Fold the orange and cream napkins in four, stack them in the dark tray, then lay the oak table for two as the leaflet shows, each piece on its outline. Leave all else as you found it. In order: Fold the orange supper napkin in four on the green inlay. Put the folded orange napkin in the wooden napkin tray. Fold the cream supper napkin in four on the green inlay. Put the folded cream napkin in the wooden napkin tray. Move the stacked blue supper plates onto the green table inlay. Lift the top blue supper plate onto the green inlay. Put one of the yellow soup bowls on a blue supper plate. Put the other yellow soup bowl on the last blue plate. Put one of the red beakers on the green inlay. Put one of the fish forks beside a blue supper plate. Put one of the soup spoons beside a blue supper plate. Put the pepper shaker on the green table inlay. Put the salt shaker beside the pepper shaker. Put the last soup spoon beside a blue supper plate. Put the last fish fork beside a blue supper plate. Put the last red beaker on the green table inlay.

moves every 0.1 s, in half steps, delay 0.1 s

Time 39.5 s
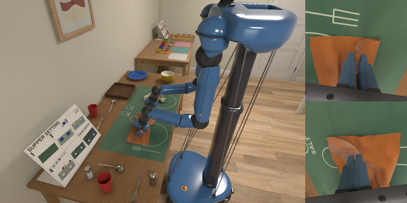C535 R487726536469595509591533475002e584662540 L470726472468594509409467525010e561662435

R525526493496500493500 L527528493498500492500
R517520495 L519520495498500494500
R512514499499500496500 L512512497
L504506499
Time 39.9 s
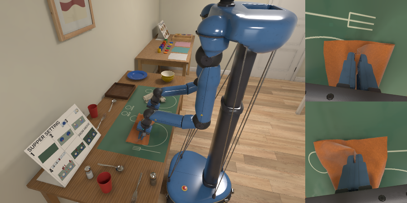C535 R492732535473596507592528474002e586662540 L475732471473596508407472525010e563662434

R502500499
hold
hold
R502502499 L502502499
R506508498 L504506499498500499500
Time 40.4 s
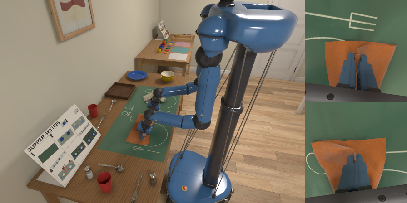C535 R492732535474596507593527474002e586662540 L475732471473596508407472525010e563662434

R512512499499500498500 L506512498497500497500
R516516498 L505514496499500496500
R518518497499498498500 L507516496
R518518497499498496500 L505516496499500498500
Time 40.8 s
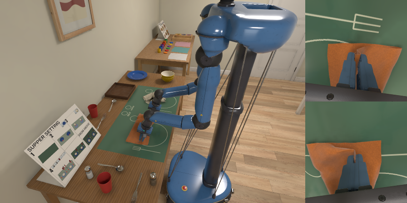C535 R495735534475597507593526474002e587662540 L477735470475597507407474525010e563662434

R514512498 L506514498499500496500
R508508498 L504508499
R504504499
hold
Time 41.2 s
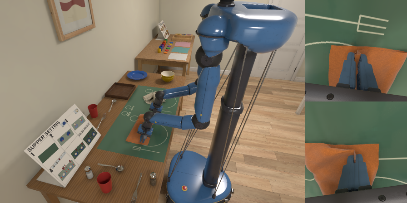C535 R497738534476597506594525475002e588662541 L477738470477597506406476525010e562662435

hold
R504498499500500500511 L501500498500500500510
R506496500499500498537 L503498497500500500529
R508492500 L508492498
R508488498502502499540 L510490497498500501540
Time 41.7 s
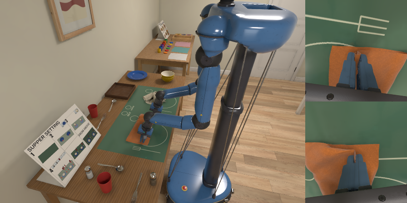C535 R498737534477597506594524475002e589662541 L478738469477597506406476526010e562662434

R508488498502502499533 L512488497
R506486498500500500519 L510486497500500500521
R504486499 L506486498
R502486499499500498500 L504486499499500498500
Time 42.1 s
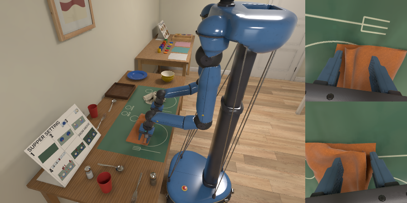C535 R500735533477597507594524474050e591662541 L480735469477597506406476526051e565662433

R502486499499500496500 L502486499
R499484498499500496500 L502486499499500498500
R499484498 L502484499499500496500
R499484498499500498503 L502484499499500496503
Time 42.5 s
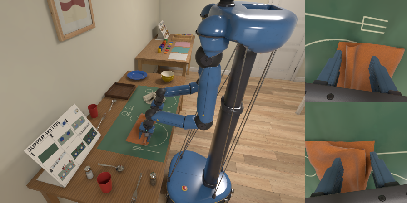C535 R500732533479598506594522474050e591662541 L481732469478597505406477526051e566662433

R499484498 L502482499
R498482499499500498500 L502482499499500498500
R499482498499500496500 L502484499
R497482497499500496504 L500482500499500498504
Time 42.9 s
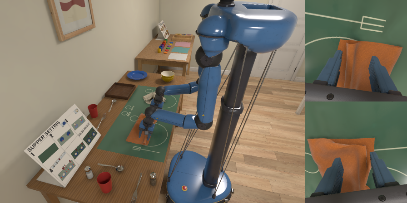C535 R500728533480598506594521474050e590662541 L481728469480598505406479526051e565662433

R497482497 L502482499499500496500
R497482497499500498500 L500482500
R497482497499500498500 L500482500499500498500
R497482497499500498500 L502484499499500498500
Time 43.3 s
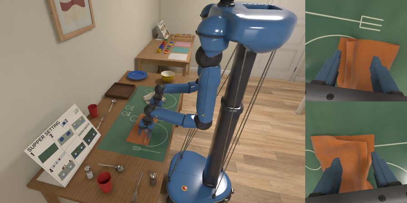C535 R499724532482598505595519474054e589662541 L481724468482598504405481526055e565662433

R498488499499500498500 L502486499499500498500
R498492501 L500492500
L500496500
hold
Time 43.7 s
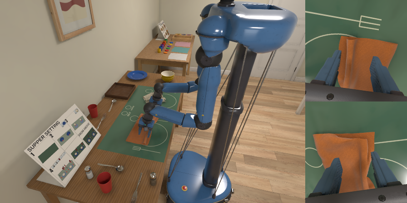C535 R499721532483599505595517474054e588662540 L481721468483598504405482526055e564662433

hold
R497500497500496500500 L500500500499496498500
R494500493499490498500 L500502500501490498500
R487500489501482498500 L498504501501482498500
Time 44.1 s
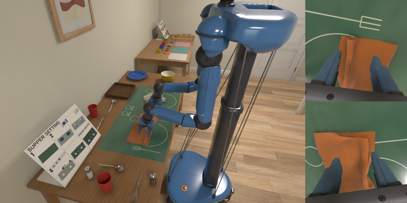C535 R498721531484599504596517476054e587662540 L482721468484599504404483524055e564662434

R482500486501474498500 L498506499501474498500
R481500483501470498500 L498506499501470498500
R479498483503468495500 L499504498503468497500
R479498483503468495500 L500504500503468497500
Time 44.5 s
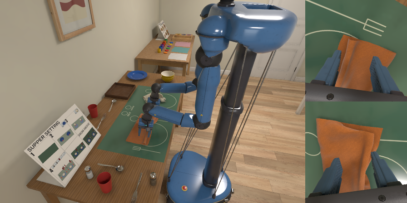C535 R494721528485599503599515496054e583662540 L481722468485599502401485504055e563662434

R479500483501470498500 L499506498501468498500
R481500483501470498500 L499506498501468496500
R479498483501468498500 L500506500503468495500
R479498483501468498500 L500506500503468497500
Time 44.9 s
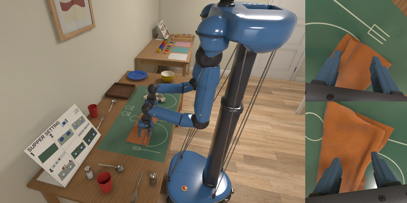C535 R489721524488599501597512521054e576661538 L481724468488599500403488479055e561662435

R479500483501470496500 L499506498501468498500
R479500483501470496500 L499504498501468498500
R481500484501468498500 L500504500503468497500
R481498484501468498500 L500506500503468495500
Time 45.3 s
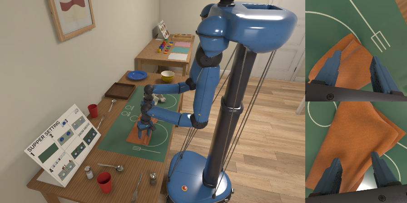C535 R484721520490600499589509544054e569660537 L481725468490599499411490455055e560662435

R479498483503470497500 L499506498501468496500
R479500483503470497500 L499506498501468498500
R479500483501468496500 L500506500503468497500
R479498483501468496500 L500506500503468495500
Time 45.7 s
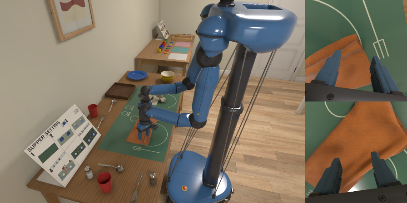C535 R480721517493600499576506564054e563659535 L481727468493600499425494434055e558662436

R479498483501470498500 L500506500501468496500
R479498485501470498500 L500504500501468498500
R479500485501468498500 L500504500503470497500
R479500483501468498500 L499506498503470497500
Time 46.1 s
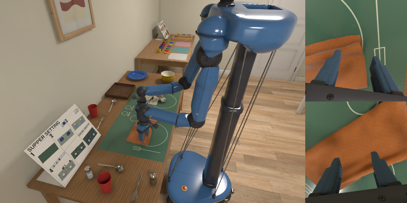C535 R475721513496600499559503581054e556656533 L481728468496600499444497417055e556662437

R479498483501470496500 L499506498501468498500
R481498484501470496500 L498506501501468498500
R482500486501472498500 L498504501501472496500
R487500491502480499500 L500502500501480498500
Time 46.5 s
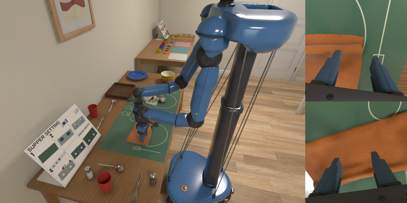C535 R471721510499600499538501593054e549653530 L480729467499600500465499406055e555662438

R492498494502488499500 L500502500502488499500
R497498497500494500500 L502502499502494499500
L502500499500498500500
R500500500500500500500
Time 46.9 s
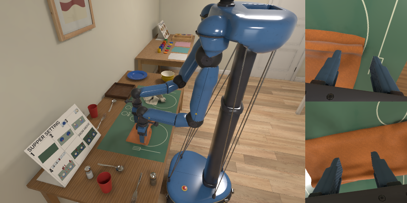C535 R469721508500600500530500596054e545651529 L480730467500600501474501404055e554662438

R500500500
hold
R504500499 L502498499 B501500500
R510500497 L508498498 B504500500
R513498496 L514500498 B507500500
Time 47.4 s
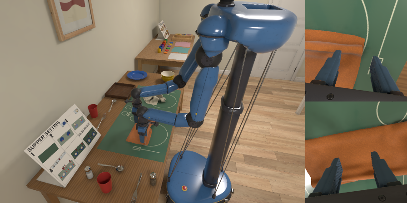C535 R469721508500600500530500596054e546652529 L481730467500600500474500404055e554662438

R516500498 L516502498 B509500500
R517502495 L517500495 B511500500
R523502494 L523500494 B512500500
R527500493 L525500493 B513500500
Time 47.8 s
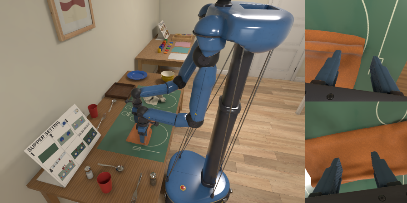C535 R469721508500600500530500596054e545653530 L481730467500600500474500404055e554662437

R527498493 L529500492 B514500500
R529500492 L529500492 B515500500
R527500493 L527500493 B515500500
R525500493 L523500494 B514500500
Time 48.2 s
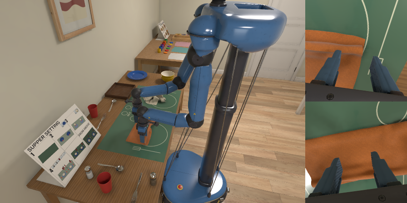C535 R469721508500600500530500596054e545656533 L481730467500600500474500404055e554662437

R521500494 L523500494 B512500500
R521500494 L521498494 B510500500
R519498495 L519500495 B509500500
R515500496 L513500496 B507500500
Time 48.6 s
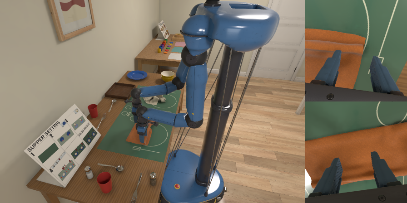C535 R468721508500600500530500596054e544657535 L480730468500600500474500404055e553661436

R508500498 L508498498 B504500500
hold
L502500499
hold
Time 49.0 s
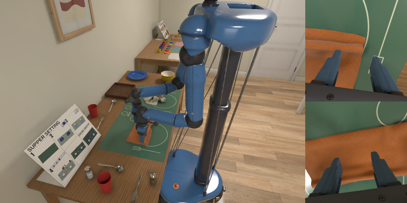C535 R468721509500600500530500596054e544658536 L480730468500600500474500404055e553661436

hold
hold
hold
hold
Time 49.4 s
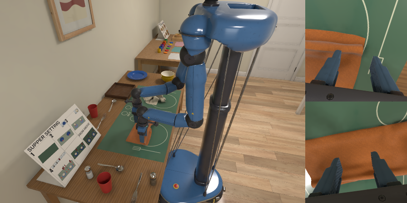C535 R469721508500600500530500596054e544658536 L480730467500600500474500404055e553661436

R500498500 L500498500
Re500514500 Le502514499
Re500526500 Le502524499
Re500530500 Le504530499
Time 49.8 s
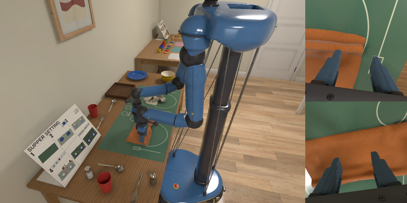C535 R469721508500600500530500596054e544659536 L480730468500600500474500404055e553662436

Re500532500 Le502532499
R500498500e498536501 L500498500e500536500
Re498536499 Le500538500
Re496536499 Le498536501
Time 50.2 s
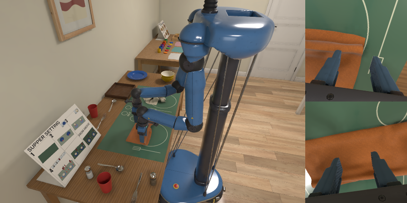C535 R469721509500600500530500596054e544666536 L480730467500600500474500404055e554669435

R500500500e496532499 L500500500e498534501
Re496526499 Le498528501
Re498520499 L500502500e498520501
R500502500 Le498514501
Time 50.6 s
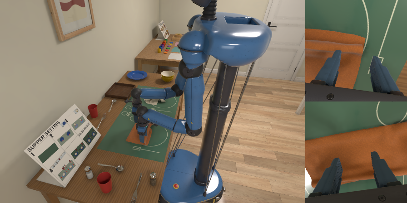C535 R469721509500600500530500596054e543673535 L480729467500600500474500404055e554677436

hold
hold
hold
L501506502
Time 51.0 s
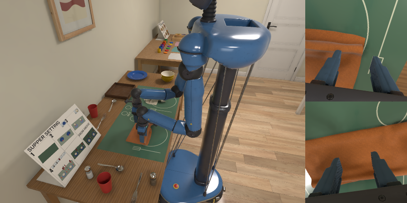C535 R469721508500600500530500596054e543675535 L480730467500600500474500404055e553679436

L503512503500500500494
L506518507
L507524509500500500490
L507528510
